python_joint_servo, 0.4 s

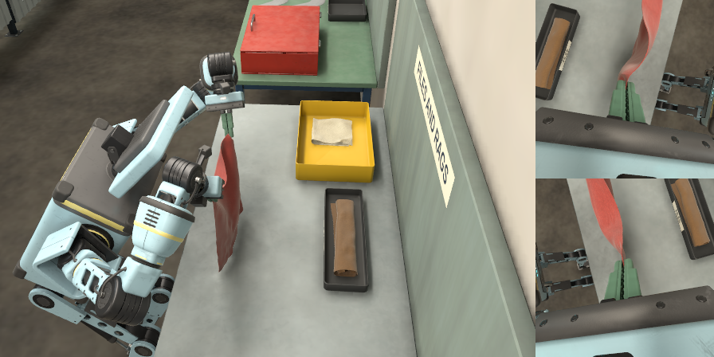R joints 155 45 -69 97 127 -93 -19, 443 -148 336, 15 54 -83, 99 -8 13, 2. L joints 146 40 -56 96 120 -98 -13, 445 136 336, 15 -55 -82, -99 -9 -12, 2. Torso joints 297. Base. Camera 704 -1144 1276, -9 75 -65, 100 9 -3
right.servo_j([2.708, 0.788, -1.212, 1.686, 2.217, -1.616, -0.333])
right.gripper.move(0.002)
left.servo_j([2.546, 0.706, -0.983, 1.684, 2.103, -1.709, -0.233])
left.gripper.move(0.002)
torso.move(0.297)
base.move(0.000, 0.000, 0.000)

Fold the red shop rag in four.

right.servo_j([2.684, 0.790, -1.223, 1.692, 2.188, -1.612, -0.346])
right.gripper.move(0.001)
left.servo_j([2.522, 0.708, -0.995, 1.686, 2.075, -1.712, -0.261])
left.gripper.move(0.000)
